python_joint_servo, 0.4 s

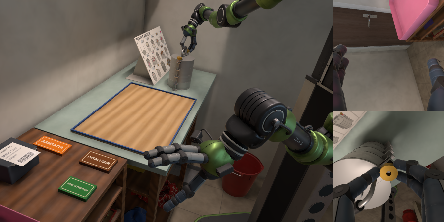R joints 87 55 34 38 -103 72, 184 -862 210, 0 0 -100, -90 -43 0, 22, tips 0 -21 144, 12 17 145, -12 18 146. L joints 11 -6 129 0 -92 0, 565 316 294, 92 18 -34, -33 -6 -94, 126, tips 0 75 145, 12 -74 147, -12 -74 147. Torso joints 718. Base. Camera 673 670 663, -22 -84 -49, -97 19 12
right.servo_j([1.511, 0.960, 0.600, 0.656, -1.805, 1.263])
right.gripper.move(0.022)
right.move_thumb(0.000, -0.021, 0.144)
right.move_index(0.012, 0.017, 0.145)
right.move_middle(-0.012, 0.018, 0.146)
left.servo_j([0.199, -0.106, 2.244, 0.001, -1.607, -0.003])
left.gripper.move(0.126)
left.move_thumb(0.000, 0.075, 0.145)
left.move_index(0.012, -0.074, 0.147)
left.move_middle(-0.012, -0.074, 0.147)
torso.move(0.718)
base.move(0.000, 0.000, 0.000)

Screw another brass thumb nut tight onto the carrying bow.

right.servo_j([1.514, 0.734, 1.029, 0.651, -1.519, 1.945])
right.gripper.move(0.004)
right.move_thumb(0.000, 0.005, 0.132)
right.move_index(0.012, -0.003, 0.137)
right.move_middle(-0.012, -0.003, 0.137)
left.servo_j([0.201, -0.107, 2.245, 0.001, -1.608, -0.004])
